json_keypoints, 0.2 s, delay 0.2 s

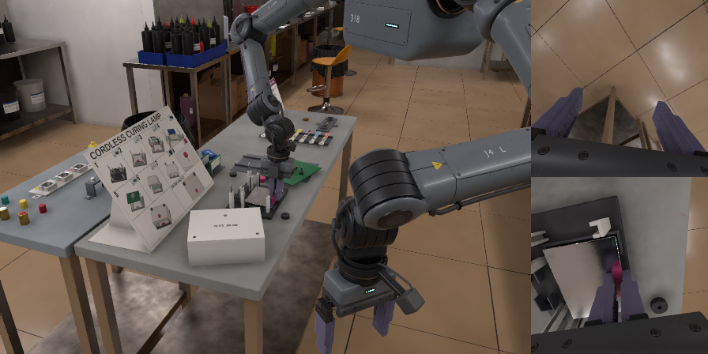R 203 -250 37, 5 -1 -100, -73 68 -4, 11. L 399 430 166, 0 0 -100, 100 0 0, 94. Base. Camera 739 842 693, -37 -82 -44, -91 42 0
{"right": {"points": [197.8, -248.9, 156.7, 214.5, -260.5, 37.5, 191.9, -239.3, 36.3]}, "left": {"points": [399.3, 429.8, 286.5, 456.2, 429.6, 166.4, 342.2, 429.8, 166.5]}, "base": [0.0, 0.0, 0.000]}

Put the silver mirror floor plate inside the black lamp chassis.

{"right": {"points": [196.8, -249.0, 152.1, 207.9, -256.8, 32.5, 193.3, -243.1, 31.9]}, "left": {"points": [399.7, 430.0, 286.6, 456.6, 429.6, 166.6, 342.6, 429.9, 166.6]}}
